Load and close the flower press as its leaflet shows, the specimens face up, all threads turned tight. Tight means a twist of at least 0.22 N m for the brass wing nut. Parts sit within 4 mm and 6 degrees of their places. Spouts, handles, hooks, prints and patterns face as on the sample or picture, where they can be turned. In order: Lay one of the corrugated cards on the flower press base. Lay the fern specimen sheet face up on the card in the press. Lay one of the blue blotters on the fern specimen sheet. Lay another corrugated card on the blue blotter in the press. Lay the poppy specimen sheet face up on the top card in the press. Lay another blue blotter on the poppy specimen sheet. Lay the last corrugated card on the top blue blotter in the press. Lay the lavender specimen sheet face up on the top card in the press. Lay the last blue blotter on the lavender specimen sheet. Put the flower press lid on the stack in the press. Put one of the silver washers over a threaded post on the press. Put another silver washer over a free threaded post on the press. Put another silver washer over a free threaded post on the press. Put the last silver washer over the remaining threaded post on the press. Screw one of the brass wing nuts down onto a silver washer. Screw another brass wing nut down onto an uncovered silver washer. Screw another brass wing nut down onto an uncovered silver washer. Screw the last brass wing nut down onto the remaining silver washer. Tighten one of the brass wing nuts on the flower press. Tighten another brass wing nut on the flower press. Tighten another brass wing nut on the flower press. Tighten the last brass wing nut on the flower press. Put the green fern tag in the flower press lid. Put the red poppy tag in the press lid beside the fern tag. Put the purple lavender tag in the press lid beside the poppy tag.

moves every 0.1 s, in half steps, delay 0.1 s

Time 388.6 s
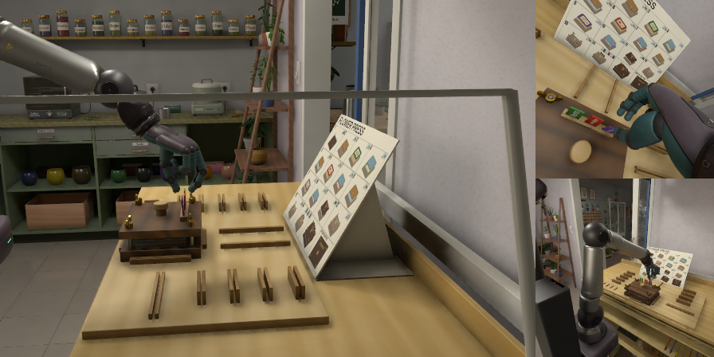C513 R457566527506600500600494501020t515529624i524565625m506565625r490540566l478539560e345480522

R461436462500486508500
R460438464501486510500
R465448472501488507500
R478468483501492504500
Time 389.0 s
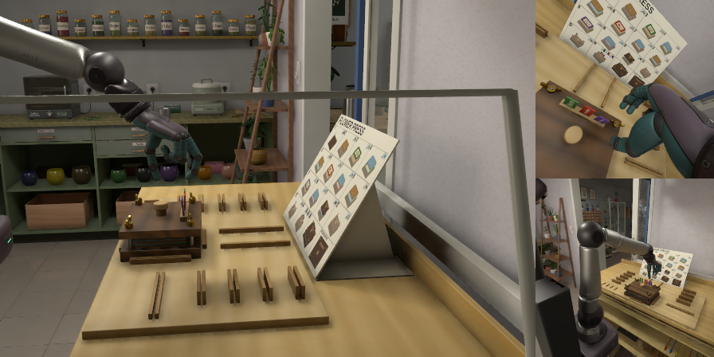C513 R451557521502600500600498508049t515515624i524580625m506579625r490540566l478539560e338479522

hold
hold
hold
R499498499
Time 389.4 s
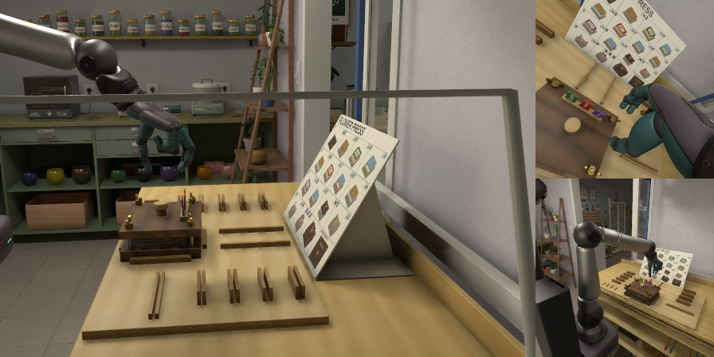C513 R450554520501600500599499510050t515514624i524580625m506579625r490540566l478539560e337479523

hold
hold
hold
hold
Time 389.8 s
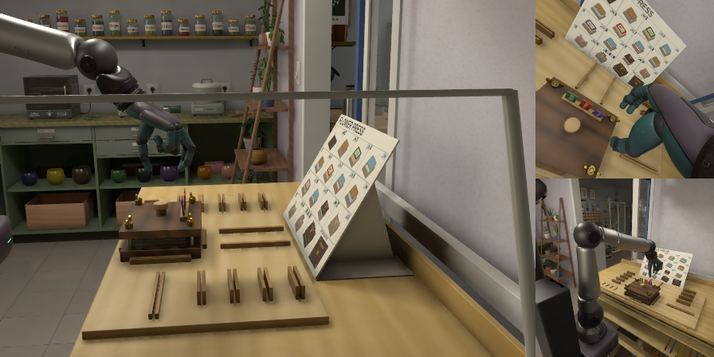C513 R450554520501600500599499510050t515514624i524580625m506579625r490540566l478539560e337479523

hold
hold
hold
hold
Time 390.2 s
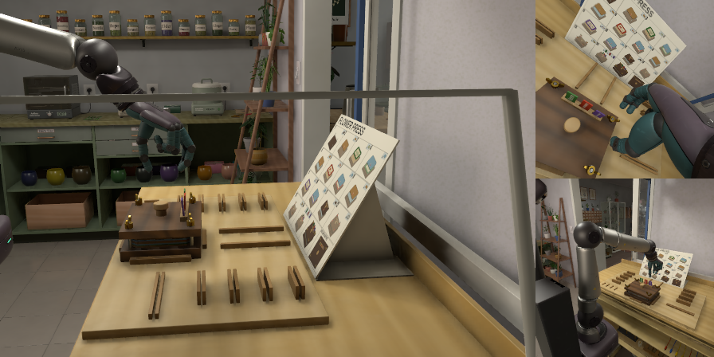C513 R450554520501600500599499510050t515514624i524580625m506579625r490540566l478539560e337479523

done
